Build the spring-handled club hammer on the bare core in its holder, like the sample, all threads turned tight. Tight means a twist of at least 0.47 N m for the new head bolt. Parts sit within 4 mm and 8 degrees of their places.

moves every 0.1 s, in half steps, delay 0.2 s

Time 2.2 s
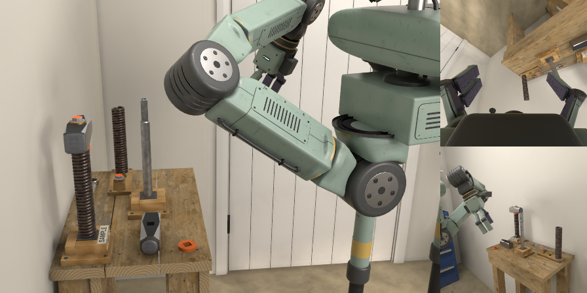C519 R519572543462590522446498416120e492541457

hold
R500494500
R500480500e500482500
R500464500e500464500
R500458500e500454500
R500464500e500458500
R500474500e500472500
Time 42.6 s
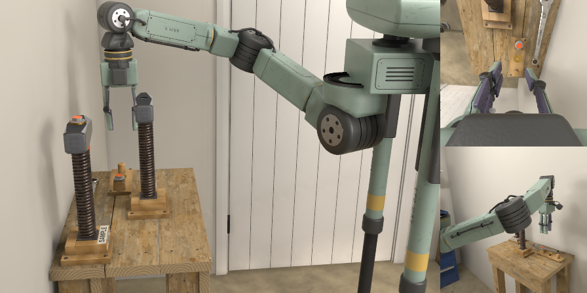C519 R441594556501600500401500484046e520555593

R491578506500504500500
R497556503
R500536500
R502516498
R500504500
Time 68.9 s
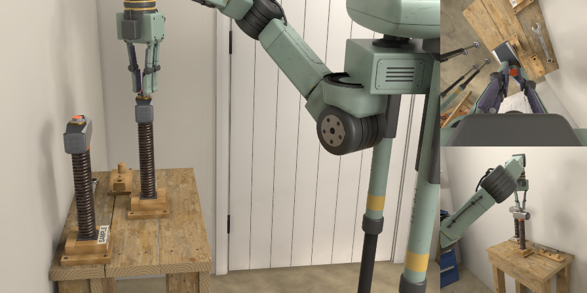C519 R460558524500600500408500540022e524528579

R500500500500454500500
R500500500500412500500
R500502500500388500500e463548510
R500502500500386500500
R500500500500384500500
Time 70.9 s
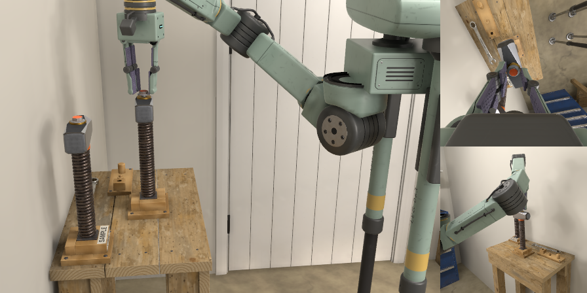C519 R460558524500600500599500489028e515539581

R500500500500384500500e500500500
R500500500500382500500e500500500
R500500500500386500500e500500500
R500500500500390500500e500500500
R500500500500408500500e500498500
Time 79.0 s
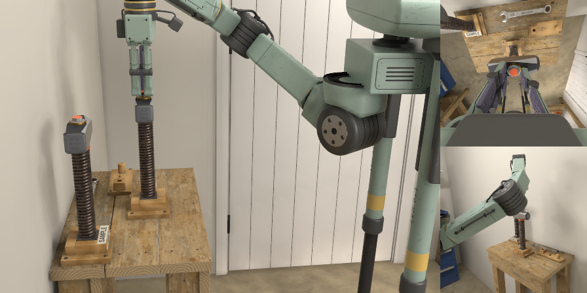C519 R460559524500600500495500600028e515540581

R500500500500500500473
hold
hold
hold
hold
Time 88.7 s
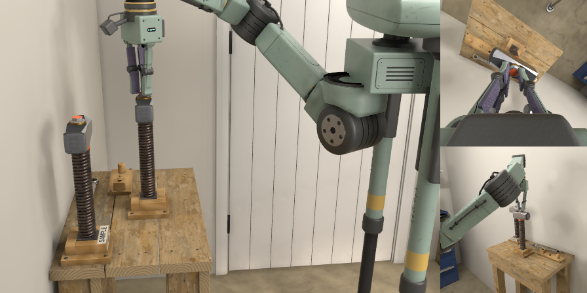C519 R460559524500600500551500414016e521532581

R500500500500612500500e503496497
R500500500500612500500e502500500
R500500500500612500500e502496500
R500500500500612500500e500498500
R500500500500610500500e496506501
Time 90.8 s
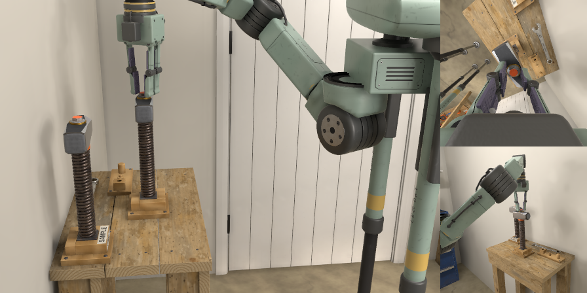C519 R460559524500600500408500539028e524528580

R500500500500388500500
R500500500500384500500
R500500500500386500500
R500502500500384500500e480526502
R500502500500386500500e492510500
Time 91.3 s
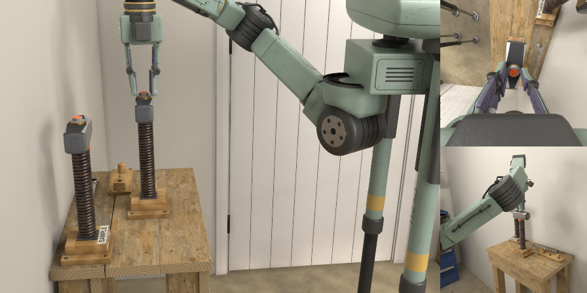C519 R460559524500600500405500468028e518536581

R500500500500384500500e498500498
R500500500500386500500e500500500
R500500500500384500500e500498500
R500500500500386500500e500500500
R500500500500384500500e500500500
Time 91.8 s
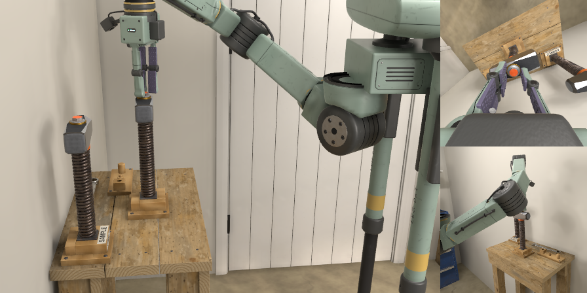C519 R460559524500600500481500402028e515540581

R500500500500386500500e500500500
R500500500500386500500e500500500
R500500500500386500500e500500500
R500500500500386500500e502500502
R500500500500384500500e500500500
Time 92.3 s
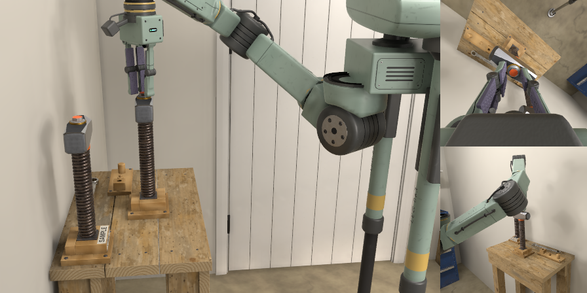C519 R460559524500600500575500434028e515540581

R500500500500384500500e500500500
R500500500500386500500e500500500
R500500500500384500500e500500500
R500500500500384500500e500500500
R500500500500386500500e500500500
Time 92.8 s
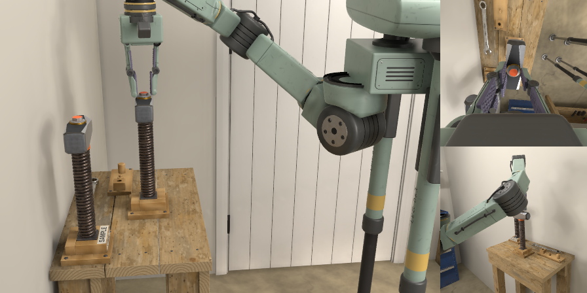C519 R460559524500600500595500531028e515540582

R500500500500386498500e500500500
R500500500500388498500e500500500
R500500500500406500500e500500500
R500500500500430500500e500500500
R500500500500460500500
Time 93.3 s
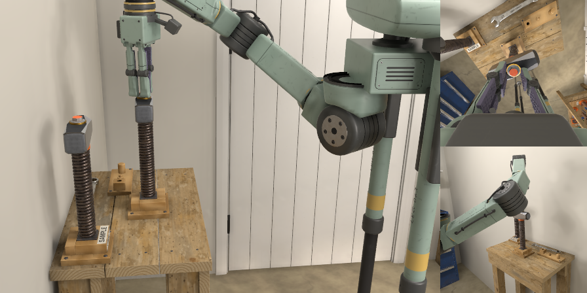C519 R460559524500600500521500598028e515540582

hold
hold
R500500500500500500473
hold
hold
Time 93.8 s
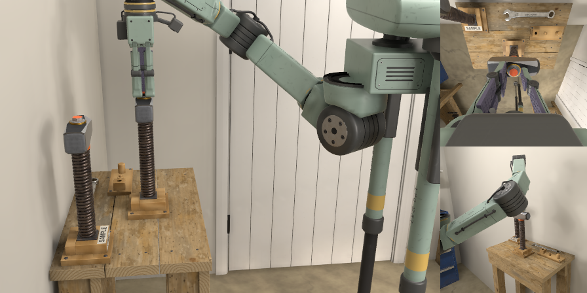C519 R460559524500600500488500599028e515540582

hold
hold
hold
hold
hold
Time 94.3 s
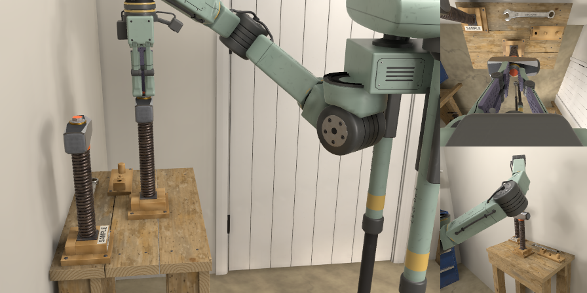C519 R460559524500600500488500599017e515540582

R500500500500544500500
R500500500500588500500e526464498
R500500500500608500500
R500500500500608500500
R500500500500610500500e518476496
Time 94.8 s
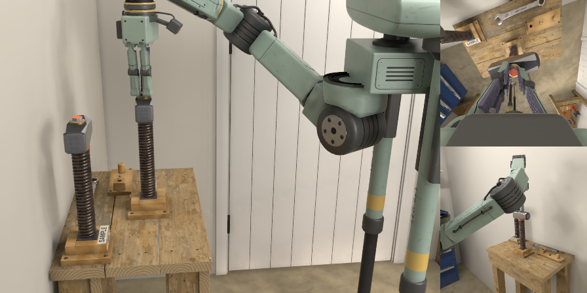C519 R460560524500600500527500596016e517537582

R500500500500612500500e510486498
R500500500500610500500e502496500
R500500500500610500500e496506501
R500500500500608500500e498504500
R500500500500610500500e500500498
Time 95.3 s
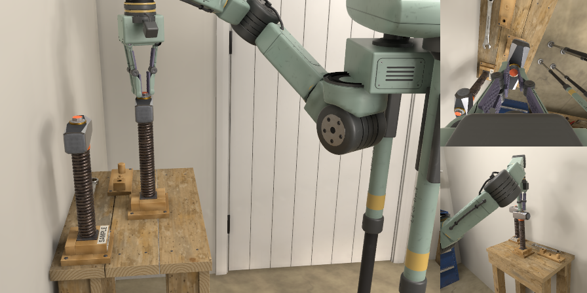C519 R460560524500600500596500529016e522531581

R500500500502610500500e498500498
R500500500500608500500e502496498
R500500500500608500500e500498500
R500500500500608500500e502496500
R500500500500612500500e500498500
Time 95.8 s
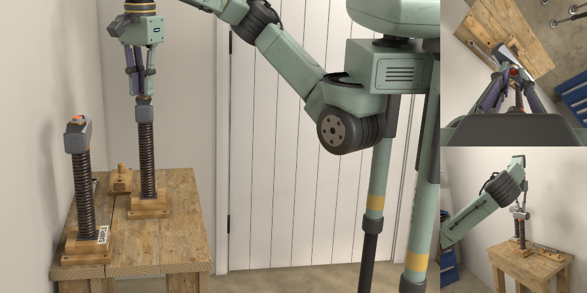C519 R460560524500600500577500437016e521532581

R500500500500608500500e496506501
R500500500500610500500e498504500
R500500500500608500500e500500500
R500500500500610500500e500500500
R500500500500610500500e502496498
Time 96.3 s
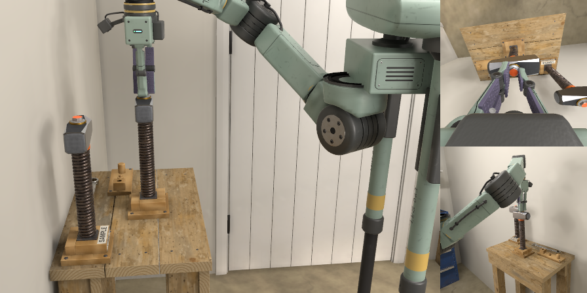C519 R460560524500600500490500401016e521532581

R500500500500610500500e500500500
R500500500500610500500e502496500
R500500500500608500500e500498500
R500500500500612500500e496506501
R500500500500610500500e503496497
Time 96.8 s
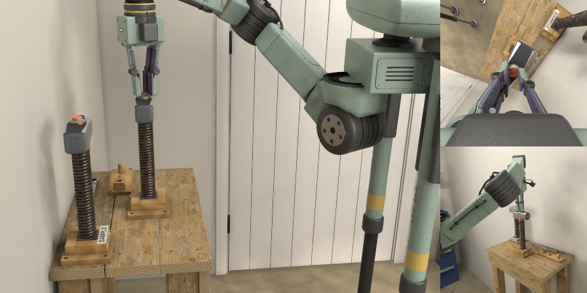C519 R460560524500600500411500454016e522531581

R500500500500602500500
R500500500500564500500
hold
hold
R500498500500500500500
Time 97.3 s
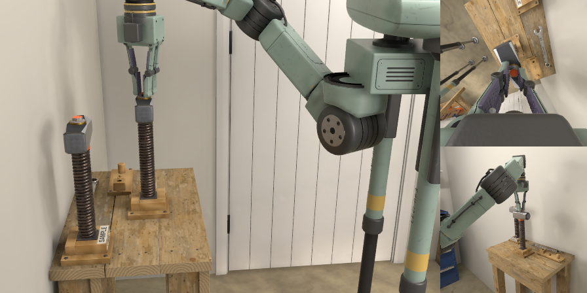C519 R460560524500600500405500531016e524528580

R500498500500500500514
hold
hold
hold
hold
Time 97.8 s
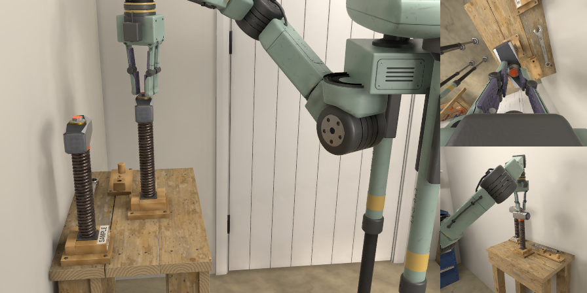C519 R460560524500600500405500531027e524528580

R500490500e496502499
R500478500500498500500e491502496
R494474501500486500500
R487476505500470500500
R477480509500450502500
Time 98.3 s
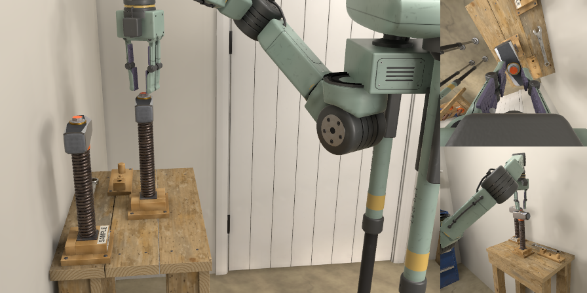C519 R460557524500600500404500529031e523528579

R473484510500432502500
R470488513500420502500
R468494513500418502500
R468498513502416502500e479510488
R470502511502418502500e487502488
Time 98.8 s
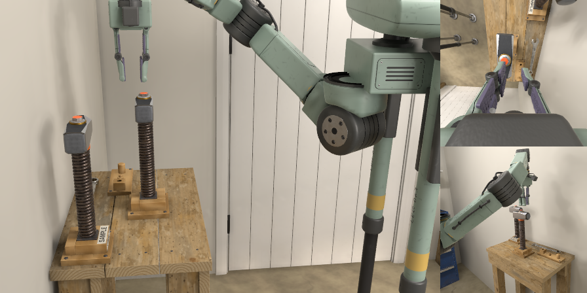C519 R453552526499600500403499475031e517532577

R472506510500418502500e490504492
R472512512500416502500e489512496
R472518514502416502500e485518499
R474522514502418502500e484522501
R478530513502418502500
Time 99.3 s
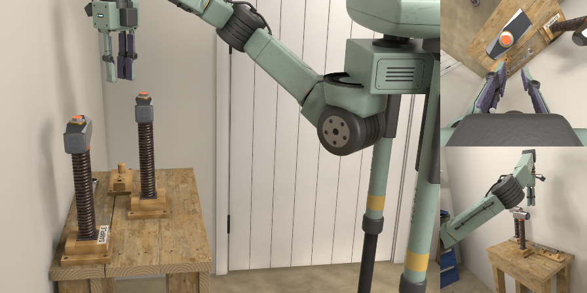C519 R445554530498600500447499415031e513535575

R481536514501418504500
R480542513501416504500
R483546514502418502500e501520516
R485552514504420501500e503518516
R485556514502420502500e502530520
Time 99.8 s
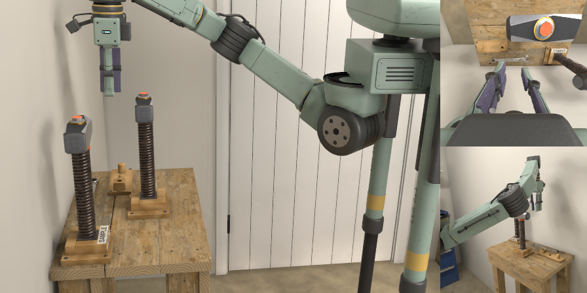C519 R440563533497600499518500402031e509543577

R484566510502420502500e500532520
R484570510502424502500e504524520
R485572507503426503500e502532520
R485578505503428503500e498542519
R478582503502432502500e498528511
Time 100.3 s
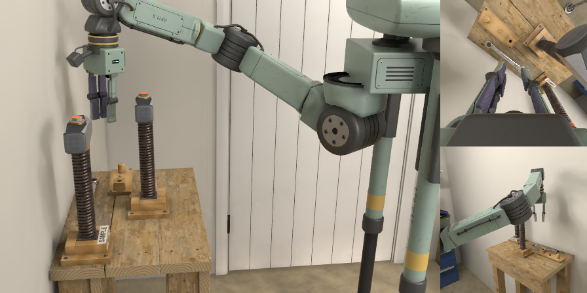C519 R436579536496600500578503437031e510549581

R473586500502434502500e493528506
R468588495502440502500e484540500
R463590490502446502500
R463586488503456503500
R469578490503468503500
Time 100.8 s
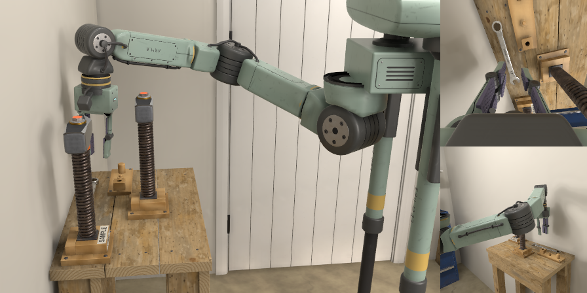C519 R429602536495600499599505491031e508558584

R482556494500484502500
R493536497
R500518500
hold
R500498500500500500500
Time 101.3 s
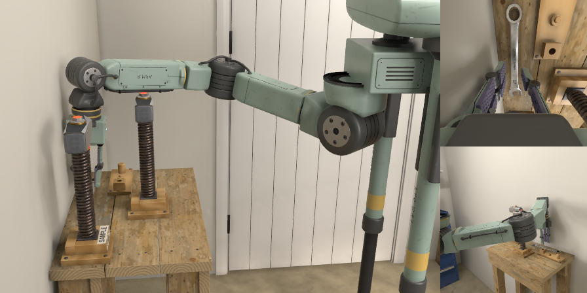C519 R424617534494600499599506511031e503568582

hold
R500500500
R504506501
R504512501
R502516500
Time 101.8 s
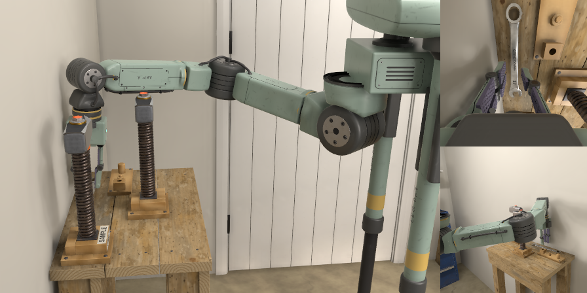C519 R424617534494600499599506511031e503568582

R498520498
R498522500
R498522500
R498522500
R498518500
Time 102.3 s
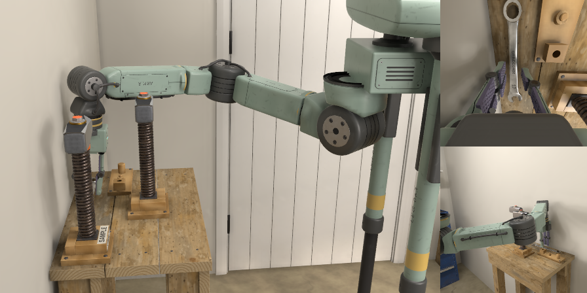C519 R424622534494600499599506511031e504570583

R500510500
hold
hold
R500500500500500500470
hold
hold
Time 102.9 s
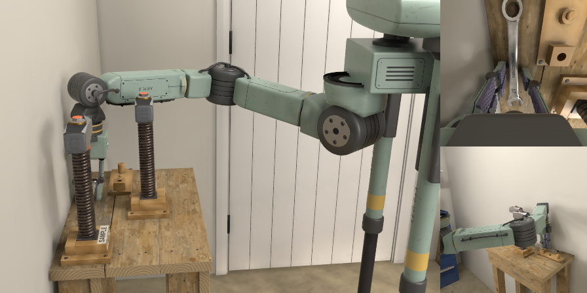C519 R424625534494600499599506511031e504572583

hold
hold
hold
hold
hold
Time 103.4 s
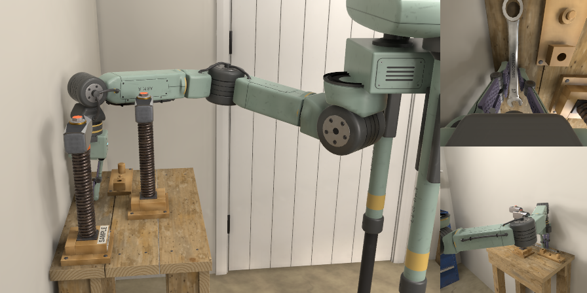C519 R424625534494600499599506511018e504572583

R500490500
R500480500
R504460501
R511444504
R523424511
R532414517500498500500
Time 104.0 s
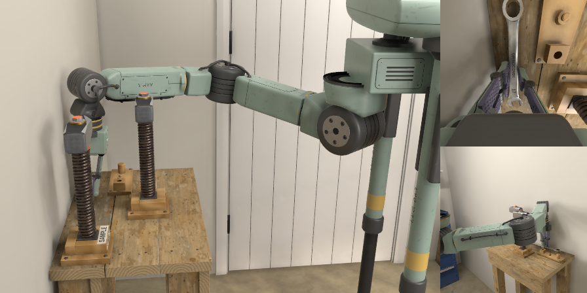C519 R424621534494600499599506511018e504570583

R534402523500496500500
R530398524498496498500
R526398523500496498500
R521398522500496498500
R522396524500494498500
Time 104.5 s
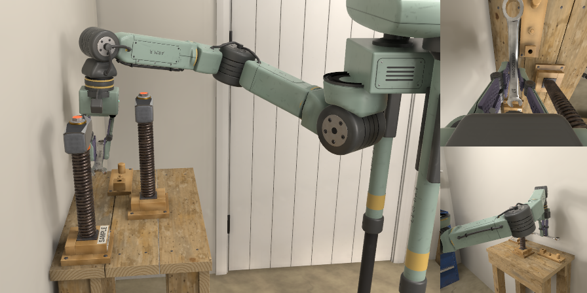C519 R431598539493600498599507513018e510558586

R522394526500494500500
R524394524500492500500
R523400522500490500500
R523418522500482500500
R525440521502474500500
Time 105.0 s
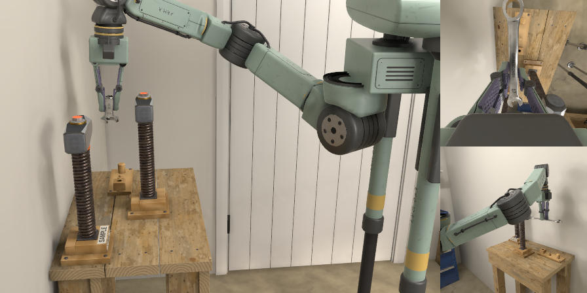C519 R437571545494600497598506518018e515546585

R526466515502470500500
R522488507502470500500
R518502496500480500500
R514506489
R508506492
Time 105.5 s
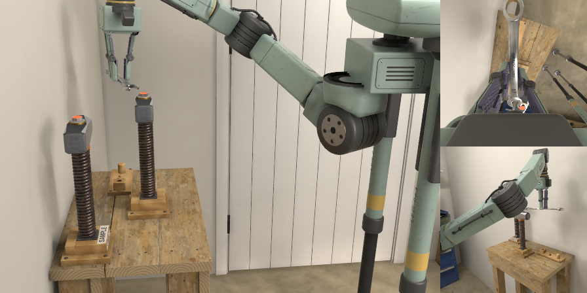C519 R444557549494600497592506540018e518541585

R503502497
hold
hold
R502500498502500500500
R503502495
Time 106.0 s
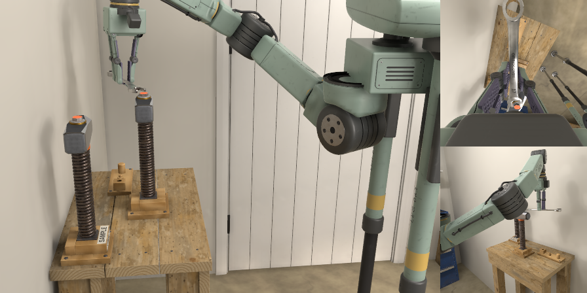C519 R446558548495600497590506543018e519541586

R505502493
R507500492
R507500492
R507500492
hold
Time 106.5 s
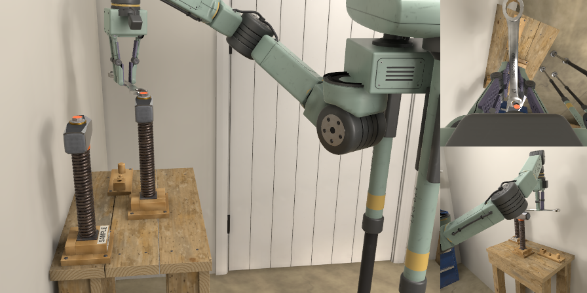C519 R447559546495600498590506543018e519541586

hold
hold
R505498495
R508500492
R508500492
R507500494500502500500
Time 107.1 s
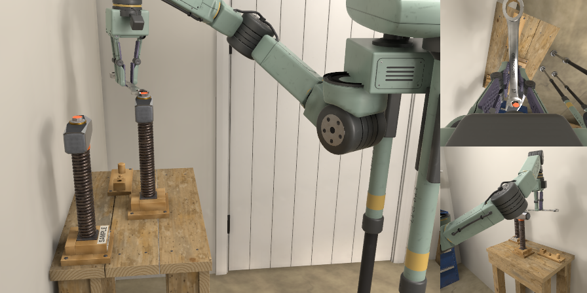C519 R448559545495600498590506543018e520541586

R515498501500516500500
R524498509500530500500
R529498512500540500500
R529498510500540498500
R530498506500538498500
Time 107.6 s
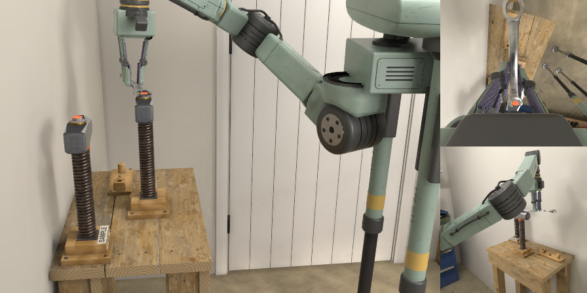C519 R452559545494600499595506529018e523540588

R529498504500538498500
R531498501498540498500
R531498499498540500500
R530498498500540500500
R532498495500540498500
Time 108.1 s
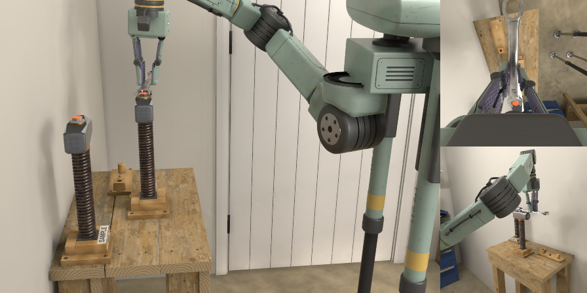C519 R460559547494600501600506493018e530537591

R531498493498540498500
R529498492498540500500e516500507
R528498490500538500500e504510507
R528498488500540498500e505504505
R527498484498540498500e507498503
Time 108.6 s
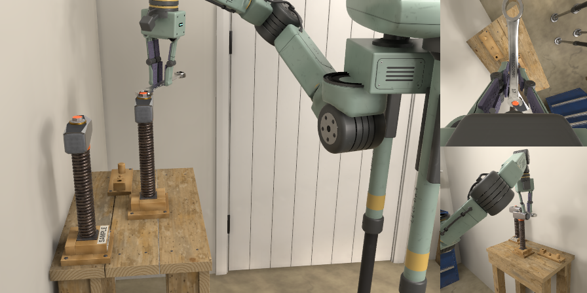C519 R468559545494600503591507459018e537534593

R527500482498542500500e503502503
R524500480498540500500e504498499
R524498478500540498500e502496498
R522498477500540498500e497496497
R521498475500542498500e495498497
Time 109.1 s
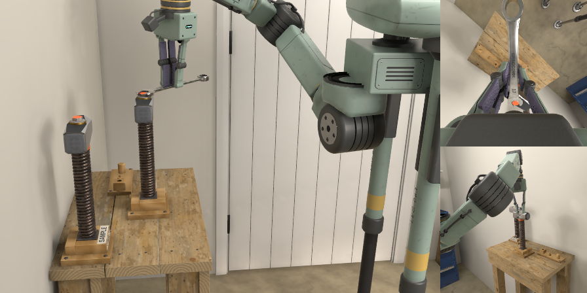C519 R475559541495600504571506430018e539535594

R519500473498542498500e493498495
R517500474498540500500e490498494
R514500472498542500500e496490491
R514498470498542498500e490494490
R511498467500542498500e483496487
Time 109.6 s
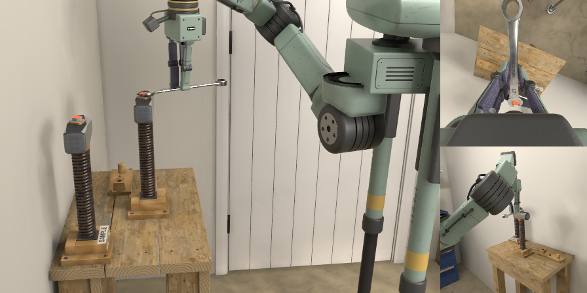C519 R480559534497600506543506410018e537534593

R510500469500540500500e489490488
R506500478498528500500
hold
hold
hold
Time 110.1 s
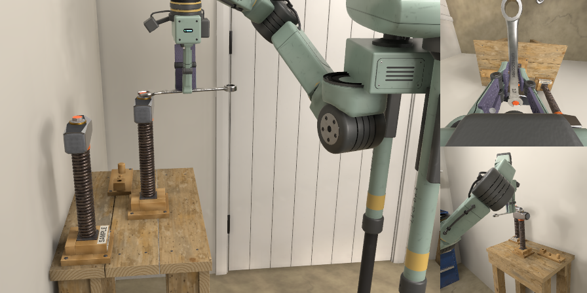C519 R482559528499600506516506401018e535532590

hold
R502498489500514500500
R502498481500526500500
R503498475500532500500e493488487
R500500473498534500500e481500490
R500500471498534500500e483498487
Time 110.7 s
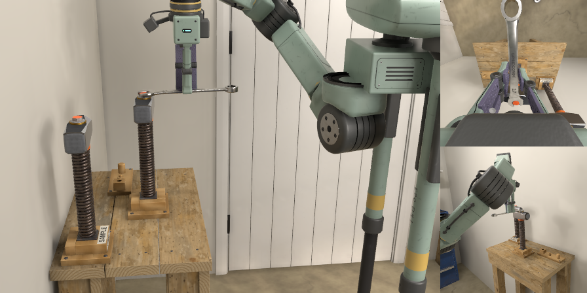C519 R482559527500600507508507401018e535530589

R498498474498530500500e485498487
R498498482498520500500e490500492
hold
hold
hold
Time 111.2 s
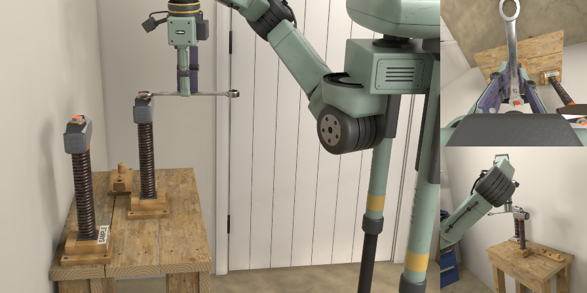C519 R483559522501600507485507401019e531530586

R500500500498498500500
R502500508498490500500
R508498508
R516496507
R524496505
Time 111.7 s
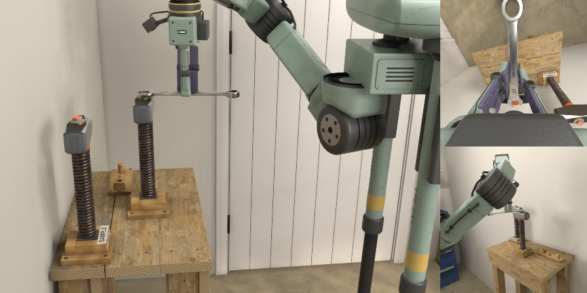C519 R483559522500600506489506401018e531531587

R524494507500498500500
R508486508500490498500
R485478507500482498500
R457472509500468500500e470504486
R437470512500452500500e473494477
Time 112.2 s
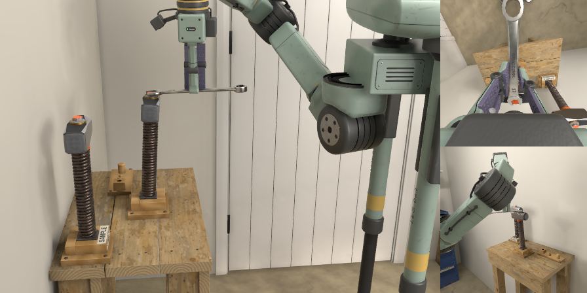C519 R486557524501600505496505400018e533532589

R427472512498440498500e476484473
R423476511498434500500e477484470
R418484510498428500500e471490470
R420494507500426502500e465498469
R419502503500426502500e459508470
